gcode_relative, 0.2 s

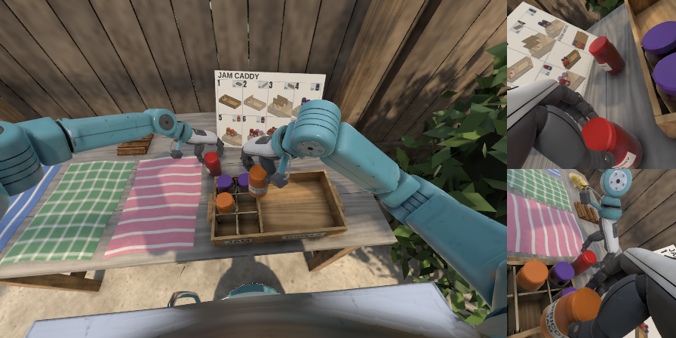R 408 -39 1009, 0 0 -100, 74 67 0, 44, tips 14 14 124, 20 73 125, 4 73 125. L 574 111 891, 0 0 -100, -49 87 0, 43, tips 15 -16 124, 21 -75 125, 4 -75 126. Base. Camera 128 -6 1396, 60 -5 -80, -8 -100 0

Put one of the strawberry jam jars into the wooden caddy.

T1 G91 G1 X-8.7 Y23.8 Z-10.1 A-0.2 B0.0 C1.3 S29.0
T2 G91 G1 X0.0 Y0.0 Z0.0 A0.0 B0.0 C0.0 S28.0
T2 M100 (thumb) 0.1 -1.9 -0.5
T2 M100 (index) 0.0 1.4 -0.5
